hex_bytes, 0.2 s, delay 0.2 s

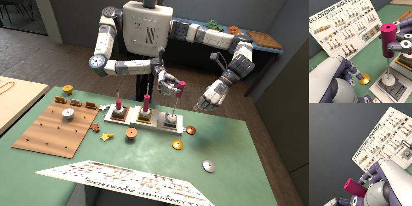R 151 376 488, 79 -6 -61, -61 1 -79, 11, tips 15 28 124, 15 63 125, 7 45 63, -10 43 55, -22 42 51. L 245 441 471, -28 94 20, 53 -2 85, 23, tips 15 -21 124, 15 -74 125, 6 -44 74, -10 -40 66, -21 -39 59. Base. Camera 1417, 8 69 72, 99 -12 0

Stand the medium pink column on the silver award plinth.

75A8017F7800800800FFF800800800800800800800800800800800800800800800800800800800800800C1D800800800800800800800800800800800800800800800800800800
